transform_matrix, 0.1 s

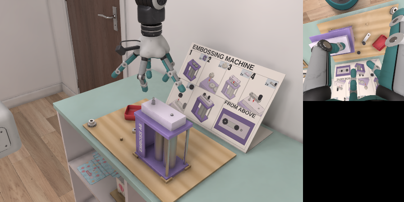R 601 28 271, 1 -2 -100, 94 35 0, 77, tips 0 -47 146, 113 -37 129, 28 38 146, -27 37 146, -112 -37 130. Base. Camera 74 -512 653, 60 61 -52, 72 -69 1
matrix: -0.352 0.936 0.006 0.601 0.936 0.352 -0.018 0.028 -0.019 -0.001 -1.000 0.271; gripper: 0.077; thumb: 0.000 -0.047 0.146; index: 0.113 -0.037 0.129; middle: 0.028 0.038 0.146; ring: -0.027 0.037 0.146; little: -0.112 -0.037 0.130
base: 0.000 0.000 0.000

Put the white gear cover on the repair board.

matrix: -0.141 0.990 -0.005 0.589 0.990 0.141 -0.013 -0.010 -0.012 -0.006 -1.000 0.283; gripper: 0.078; thumb: 0.000 -0.046 0.146; index: 0.113 -0.036 0.129; ring: -0.027 0.038 0.146
